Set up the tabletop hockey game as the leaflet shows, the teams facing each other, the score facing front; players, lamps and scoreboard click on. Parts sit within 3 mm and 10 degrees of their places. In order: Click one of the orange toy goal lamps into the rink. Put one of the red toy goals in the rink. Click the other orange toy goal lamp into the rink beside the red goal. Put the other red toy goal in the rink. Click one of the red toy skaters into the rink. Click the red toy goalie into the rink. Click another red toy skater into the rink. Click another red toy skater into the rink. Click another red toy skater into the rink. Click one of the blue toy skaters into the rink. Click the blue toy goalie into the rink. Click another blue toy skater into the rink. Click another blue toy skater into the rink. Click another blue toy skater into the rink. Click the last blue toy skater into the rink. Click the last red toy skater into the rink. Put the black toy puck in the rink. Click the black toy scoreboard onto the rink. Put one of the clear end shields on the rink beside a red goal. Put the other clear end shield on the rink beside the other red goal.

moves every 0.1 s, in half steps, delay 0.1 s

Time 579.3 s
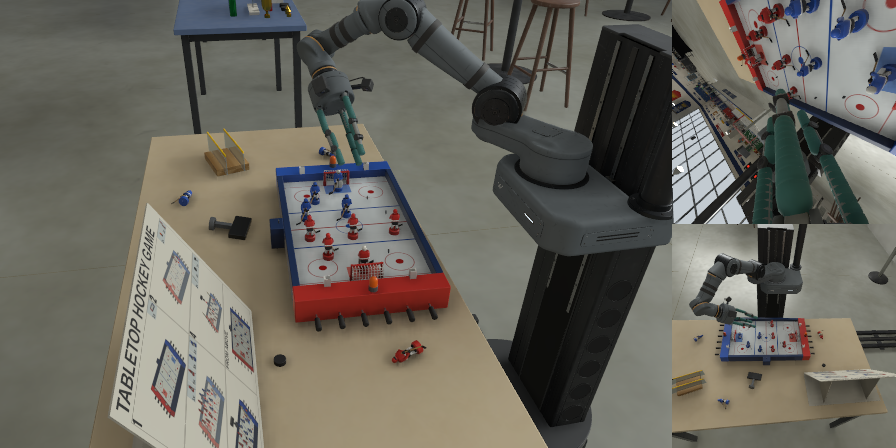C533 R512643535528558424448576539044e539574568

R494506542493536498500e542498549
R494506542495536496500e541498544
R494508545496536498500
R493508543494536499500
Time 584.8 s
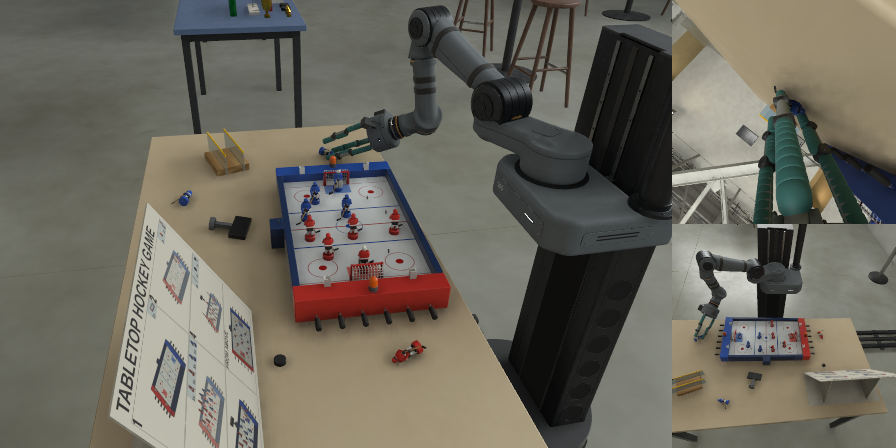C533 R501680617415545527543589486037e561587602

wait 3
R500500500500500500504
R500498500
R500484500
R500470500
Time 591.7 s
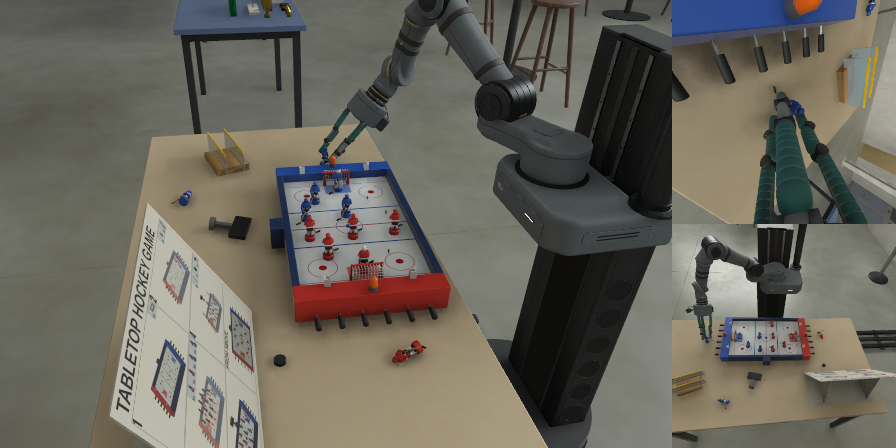C533 R500678605440579489443448436035e562568589

R500500500500500500500
hold
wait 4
R500500500500500500511
hold
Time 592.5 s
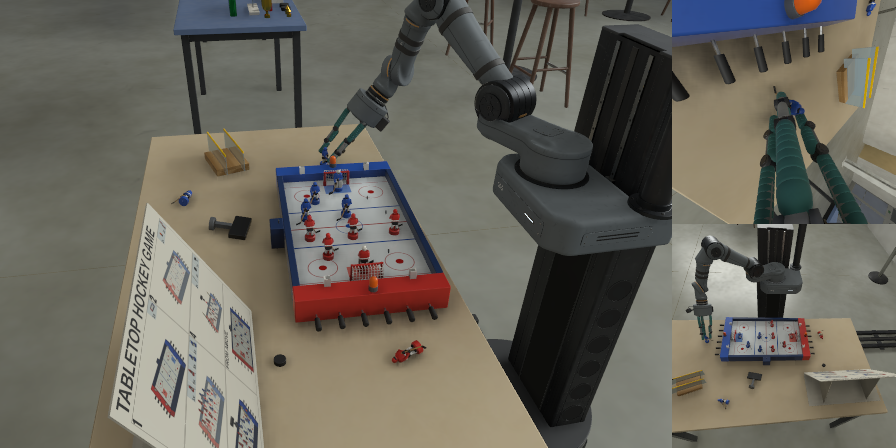C533 R500678605440579489443448436035e562568589

hold
hold
R507490502
R518472504
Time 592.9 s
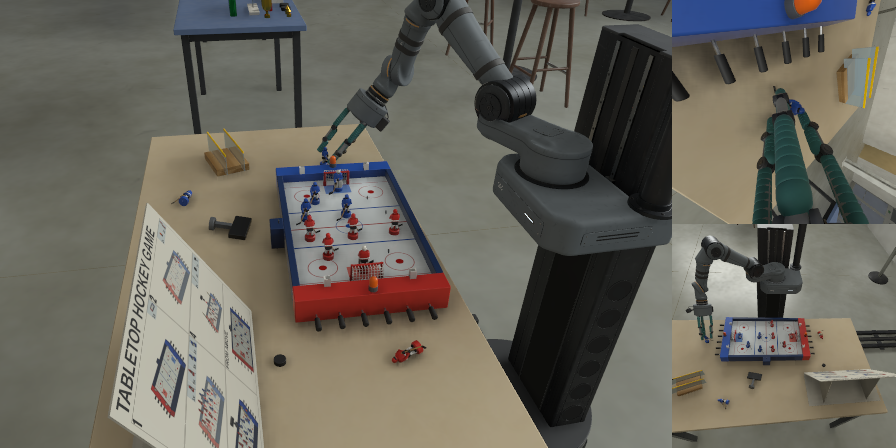C533 R500678605440579489443448436046e562568589

R524454505
R521440504
R514442502
R506454501
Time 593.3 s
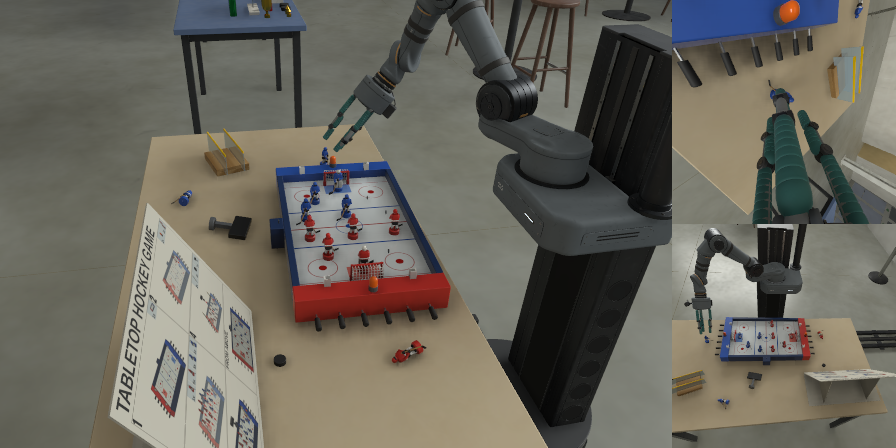C533 R504667606440579490443448436046e568562586

R500472500
R500488500
hold
hold
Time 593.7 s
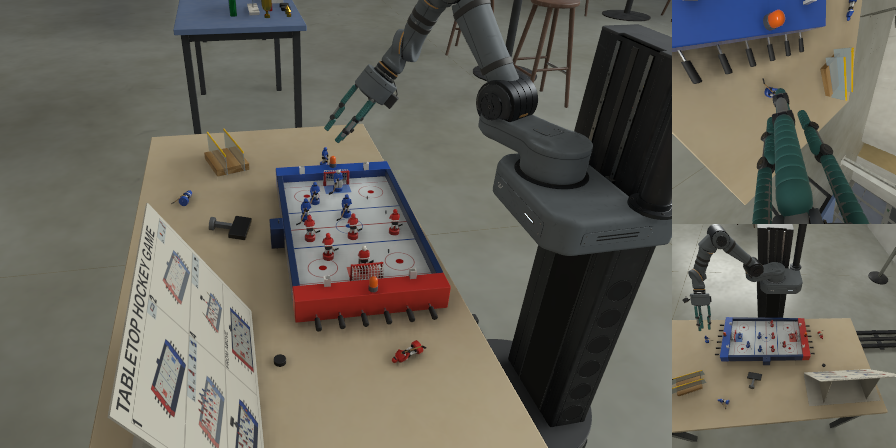C533 R505662606440579490443448437046e571558583

hold
B500497500
B500489500
B499477500
R498502504 B499465499
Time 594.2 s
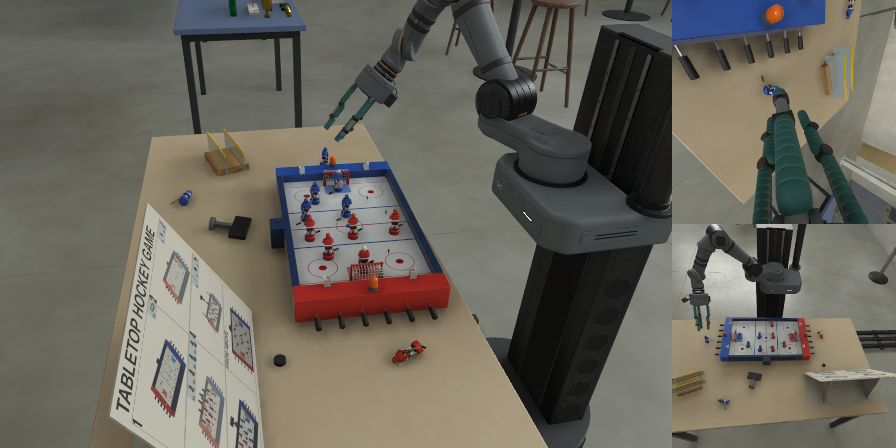C533 R504661609440579490443448436046e571558585

B500454499
B500446499
B499440500
B499437499
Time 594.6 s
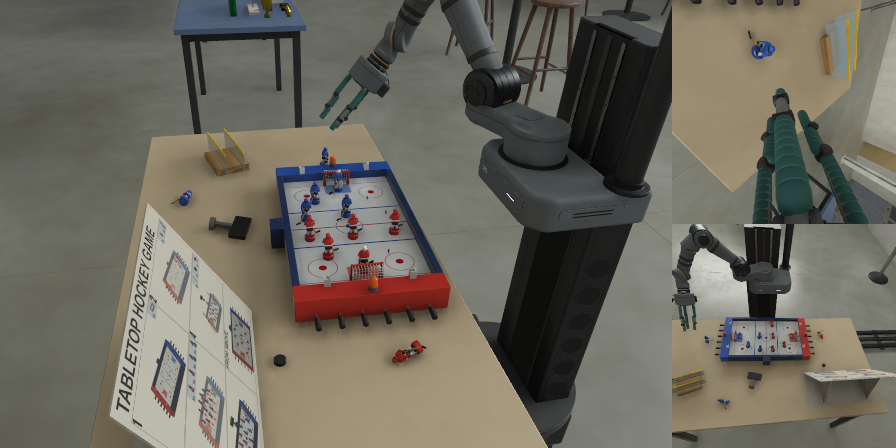C533 R501662630440579490442448437046e568558603

B500436499
B500437499
B499441499
B499447499
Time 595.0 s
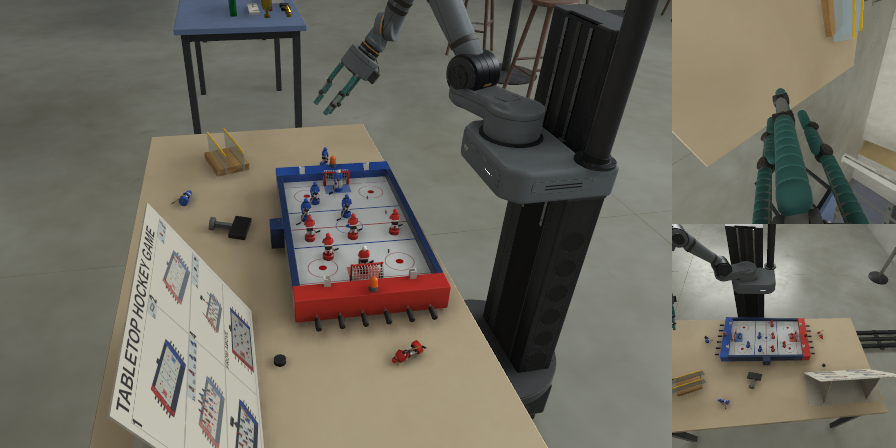C533 R496662658440579490442448437046e563558631

B500455500
B500464500
B500476500
B500488500
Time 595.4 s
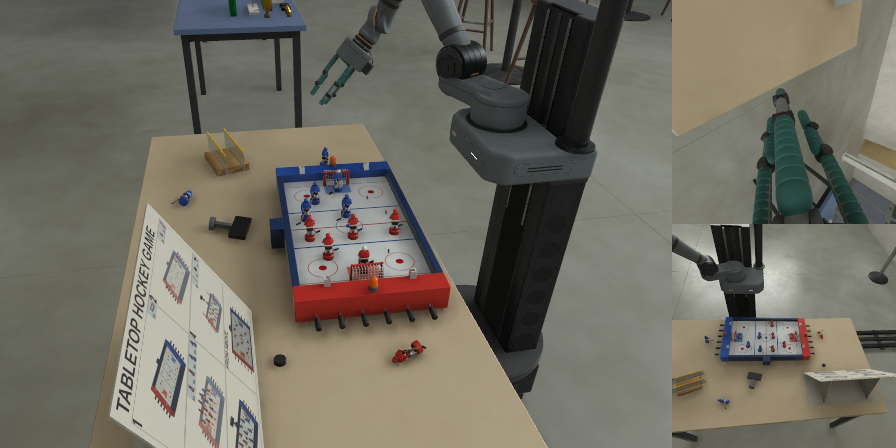C533 R492662677440579489442448437046e559558651

hold
hold
hold
hold
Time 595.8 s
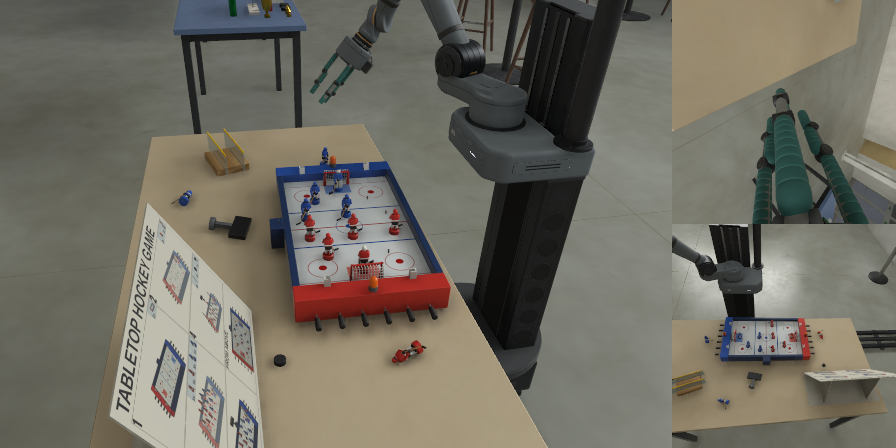C533 R492662678440579490442448437046e559558654

hold
hold
R500498497500498500481
R501494484503488498500
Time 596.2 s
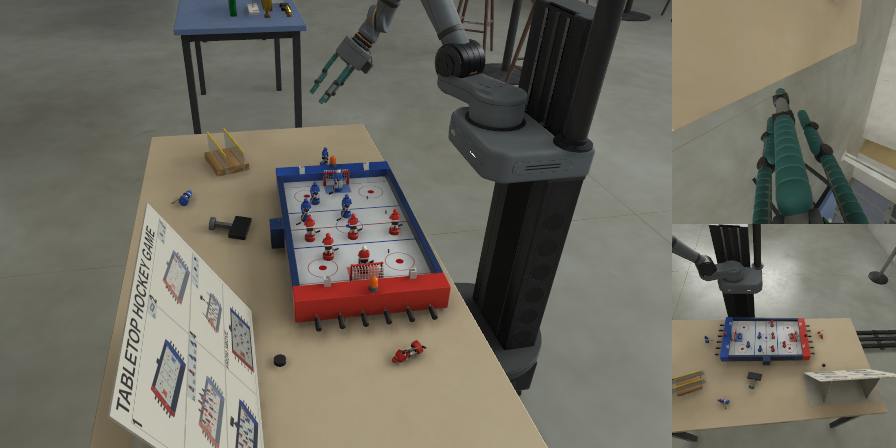C533 R492662678440579490442448437046e559558654

R501490472506476495500
R501490462507470492500
R504490459508468491500
R503492458508468491500
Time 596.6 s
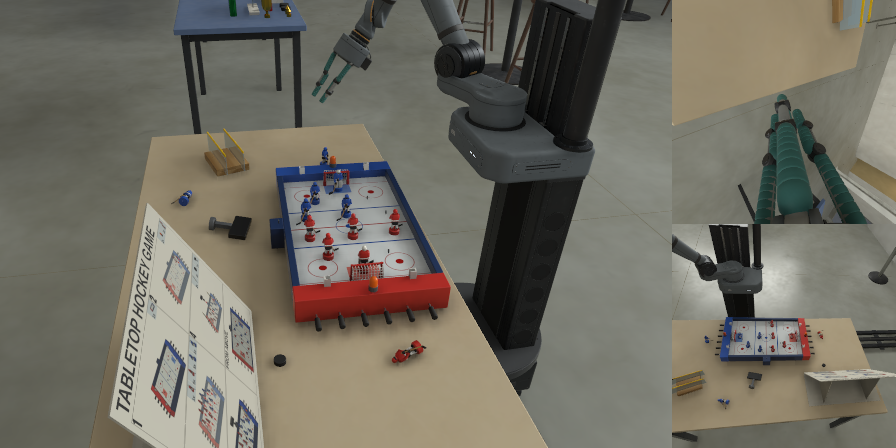C533 R492660671446582483453454425027e558557652

R503494455507466492500
R505498456507466492500
R503498458508466491500
R502498456508466491500
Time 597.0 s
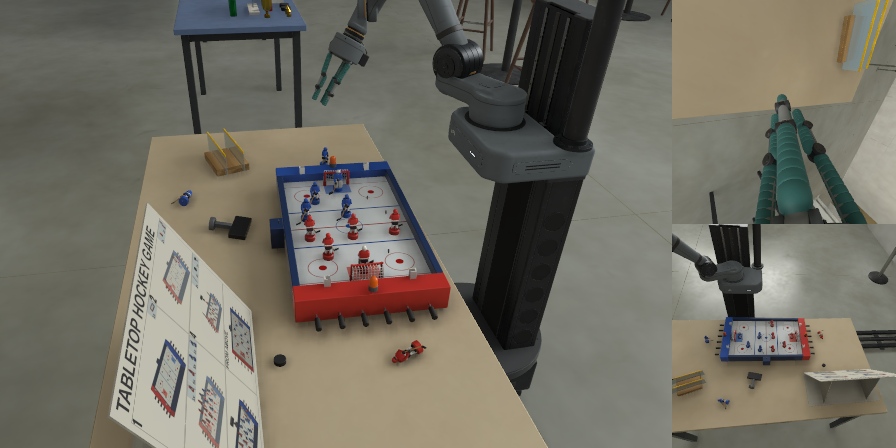C533 R493658662457587476471461413027e556555648

R503498455507468492500
R503500455507468492500
R505500456510466493500
R505500456510466493500
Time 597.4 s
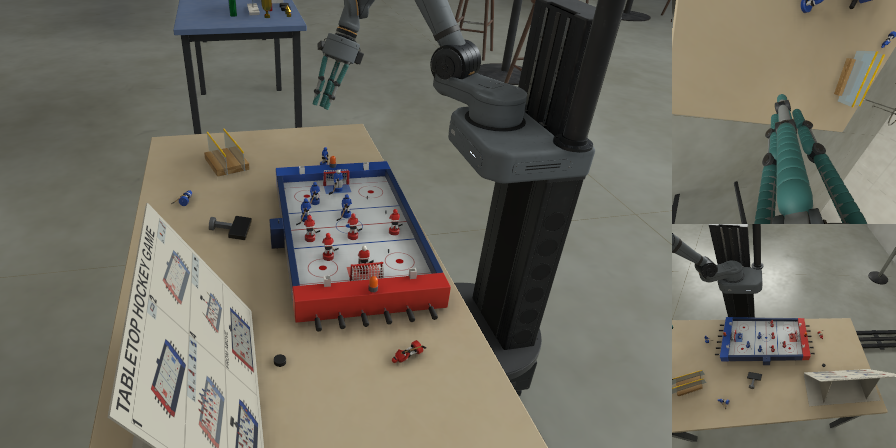C533 R493658652469591472492468406027e552555643

R505502456507466492500
R502500456507468492500
R503502458508468491500
R505502456508466491500
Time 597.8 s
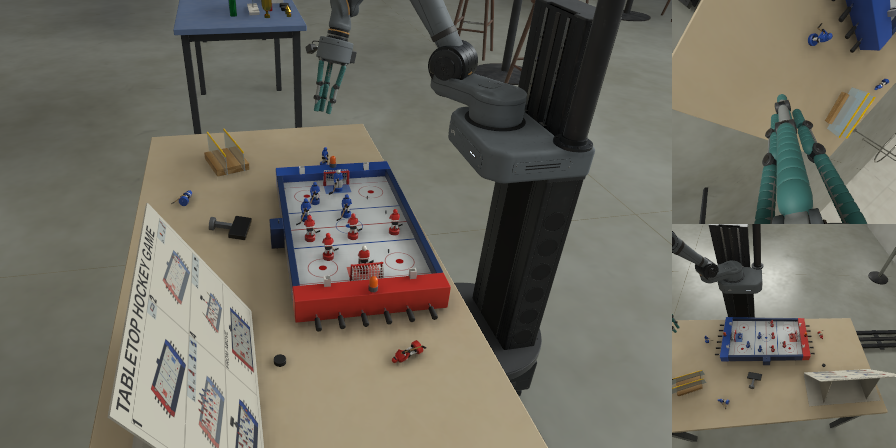C533 R494658643481594471514473405027e547554637

R505502456507466492500
R503502458507466492500
R503502458508468491500
R503502458510468493500
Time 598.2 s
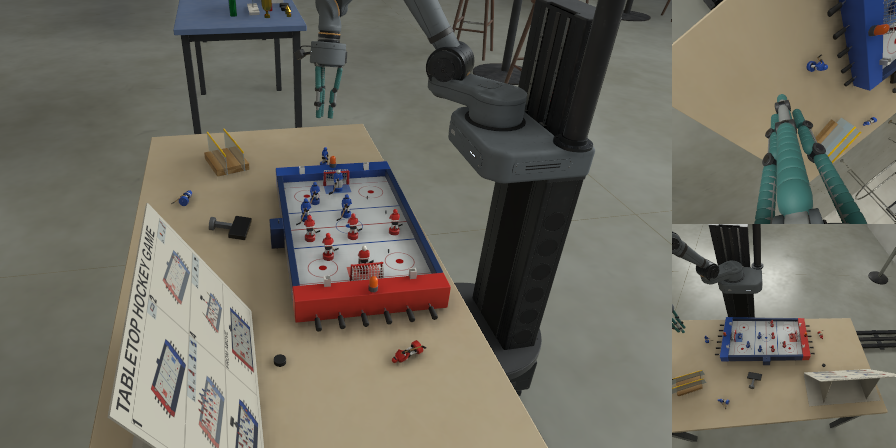C533 R494658633494596473537477410027e542554631

R505502456510466493500
R505502456508466491500
R503504458508468491500
R503506458507468492500
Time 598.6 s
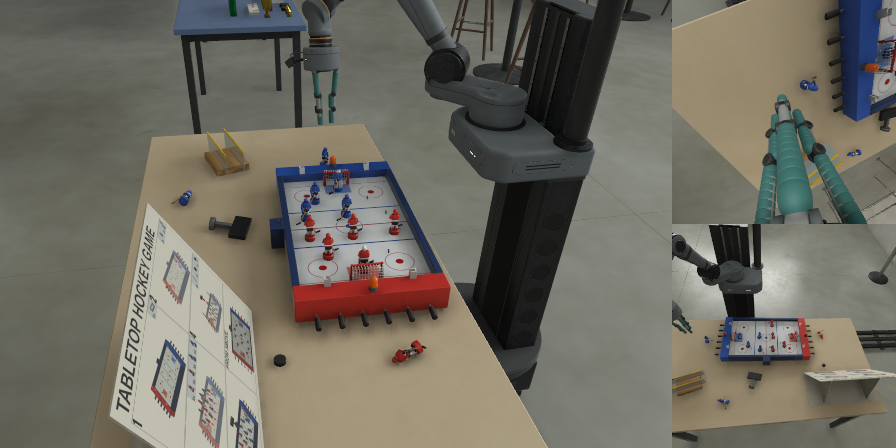C533 R495659624506598480557480421027e537554623

R503504458507466492500
R504504459508466491500
R504506459508466491500
R503508460510468493500
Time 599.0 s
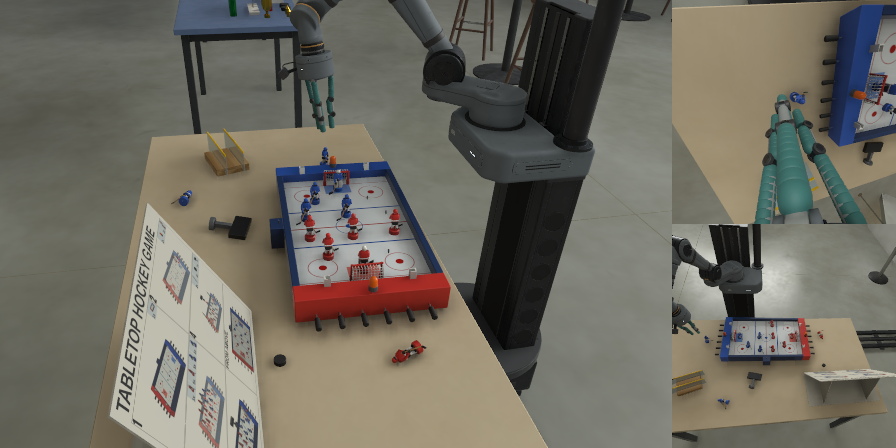C533 R495660615517598488574480436027e532555615

R504510462508468494500
R505514464507468492500
R503514468507470492500e482514469
R501510474506478495500
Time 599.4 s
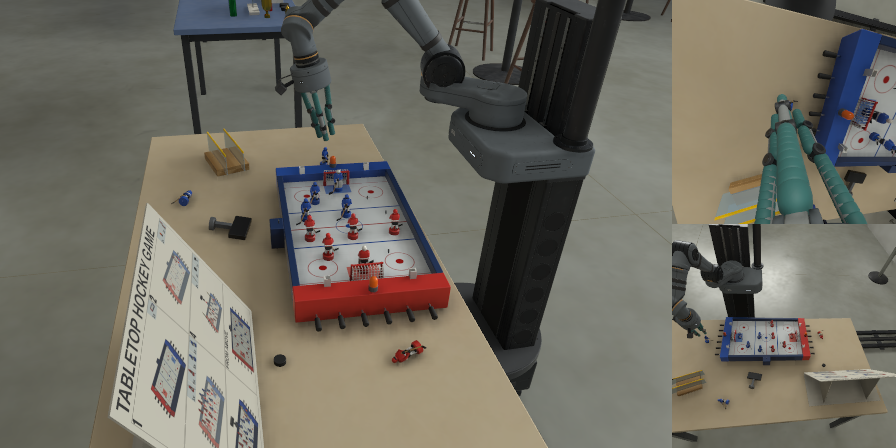C533 R496662606524597499587478455027e527557606

R503508488503486498500
R502504493
hold
R499500498500500500500
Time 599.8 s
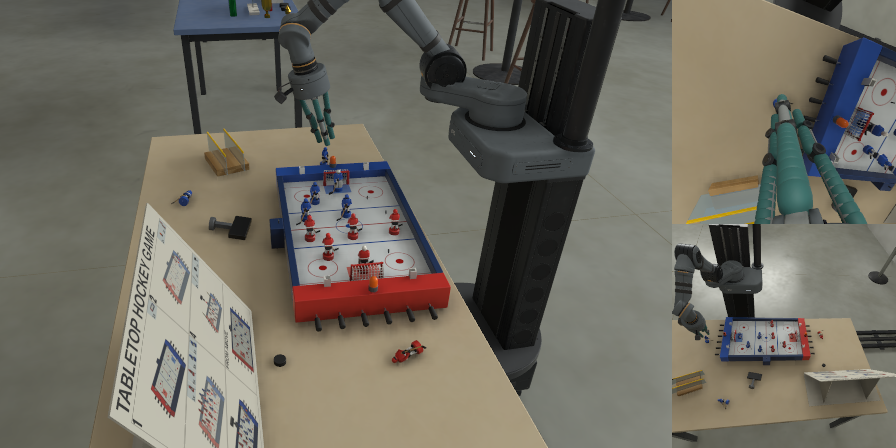C533 R496664604526597504590478463027e525558602

R500500500
R500502500
R494512499
R490522497
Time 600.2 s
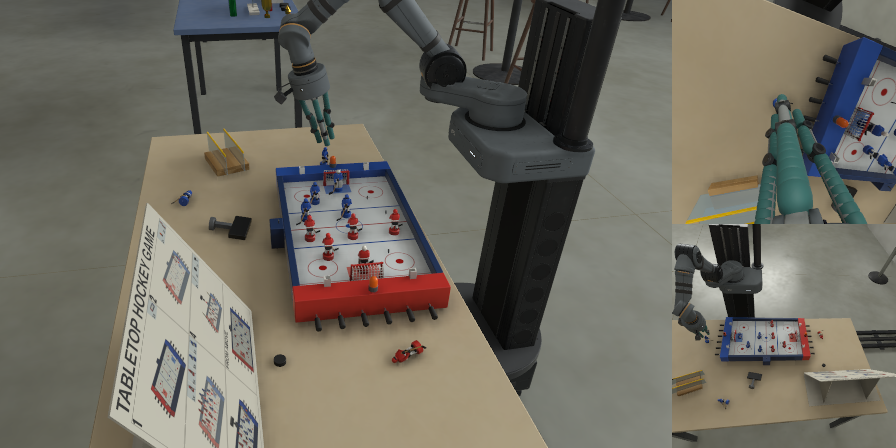C533 R496664603526597504590478463027e525559602

R493530498
R499534498500498500500
R503530500
R503524500500500500500
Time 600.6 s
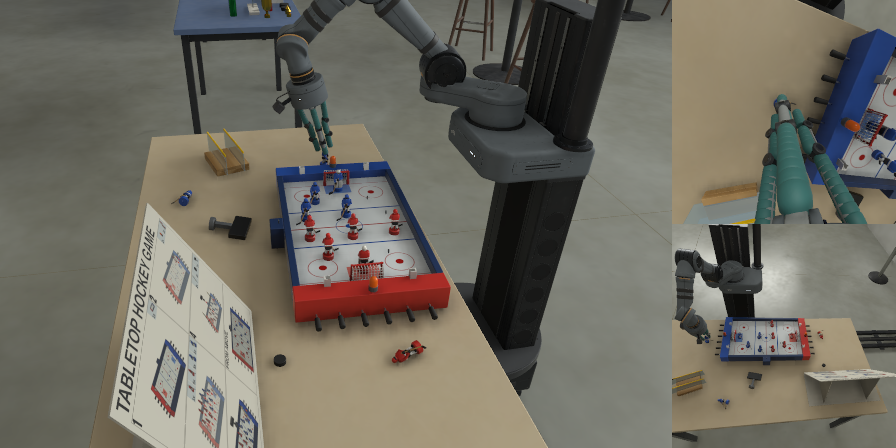C533 R495671603526596504590477464027e522562601

R503516500
R503510500500500500488
hold
R501502502
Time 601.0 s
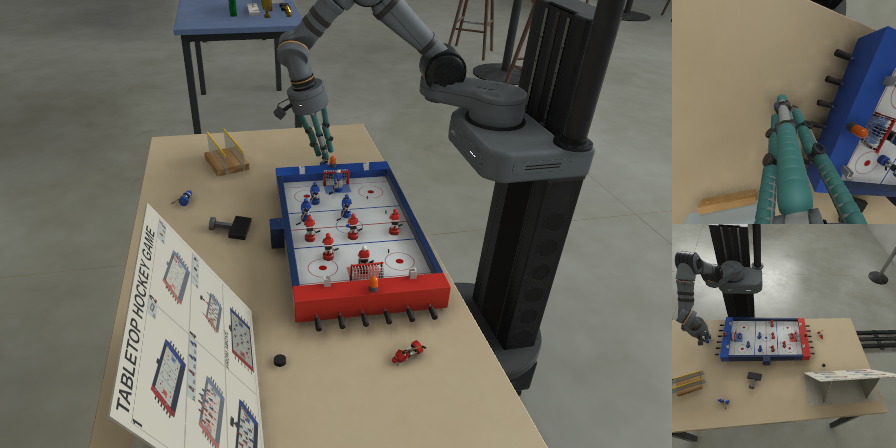C533 R495674603526596504590477464025e520563601

hold
R500502500
hold
R500502500500500500493
hold
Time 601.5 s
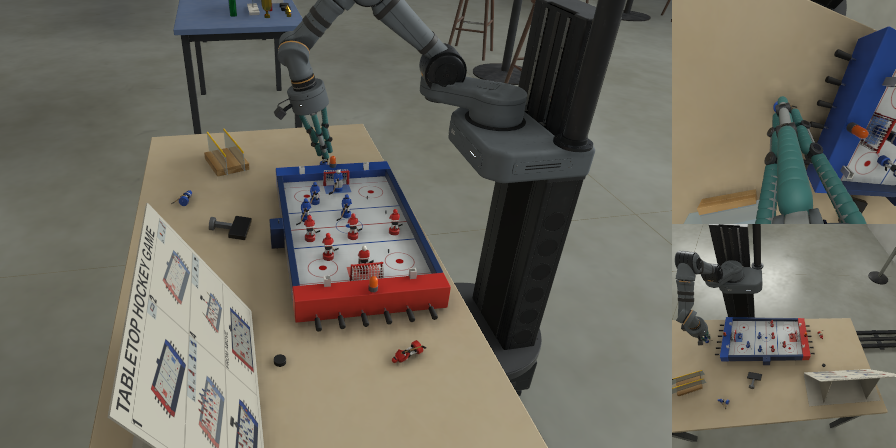C533 R495674603526596504590477464019e520563601

R500500500500500500504
R500486500
R500470500
R500466500
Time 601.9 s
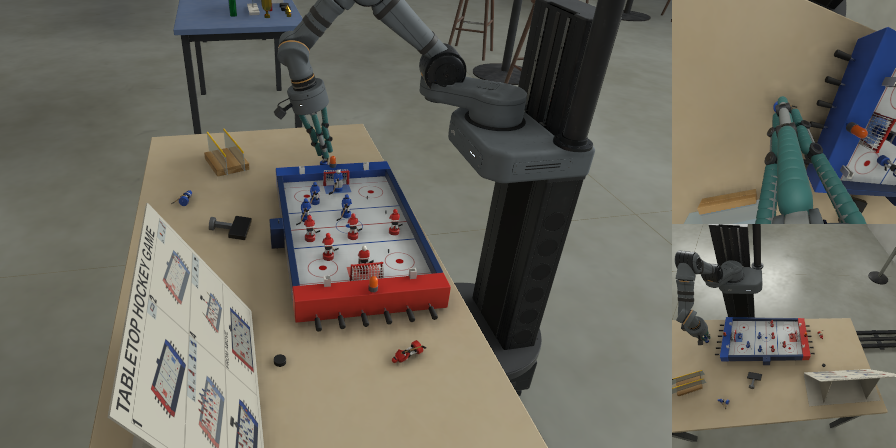C533 R495673603526596504590477463019e521563601

R500474500
R500486500
hold
hold
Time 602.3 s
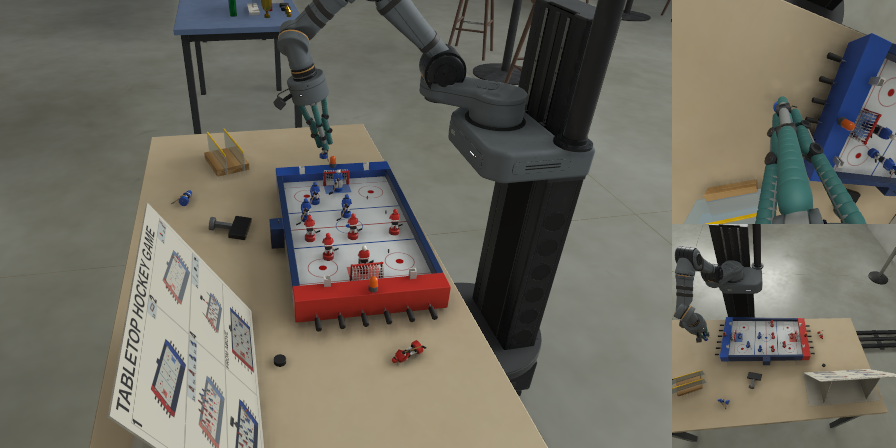C533 R495667603526596504590477464019e523560601

hold
hold
hold
R502500499
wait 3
R506472488499508506500
R512444473498516511500
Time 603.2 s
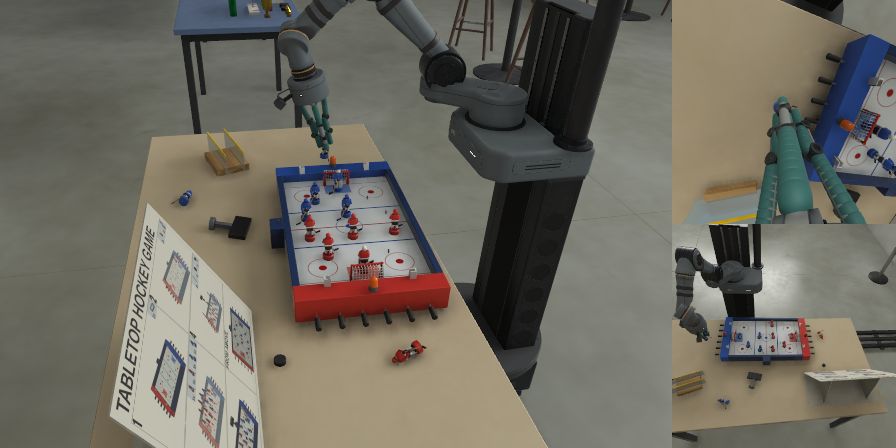C533 R496667603526596504590477464019e523560601

R521434459496522515500
R526440448495526516500
R529450438492528516500
R533460430492530516500
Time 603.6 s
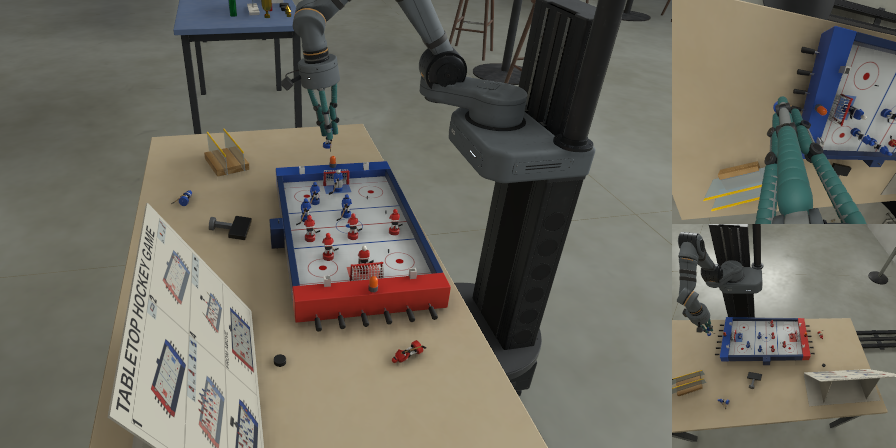C533 R499655595515599499586487450019e538550600

R535468426492530516500
R538474424489528516500
R538480421488528514500
R540484420488530511500
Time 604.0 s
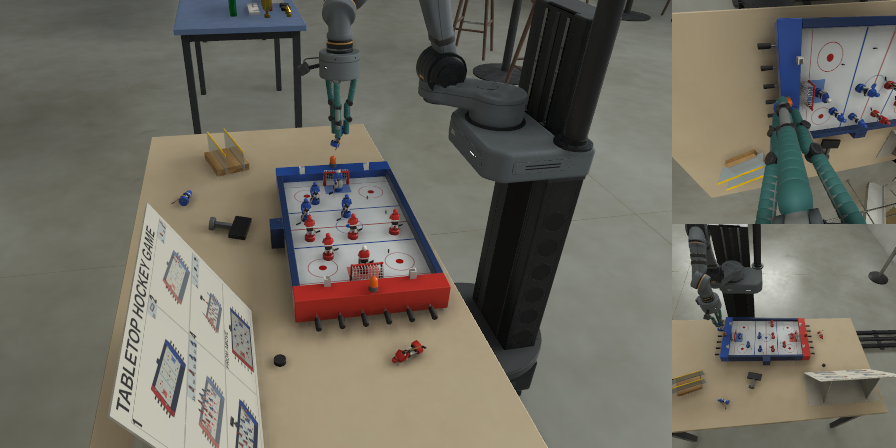C533 R506647578500600492574495433019e556543597

R541490419489530506500e542496493
R543494417490528497500
R541498419492528489500
R543504420494528482500
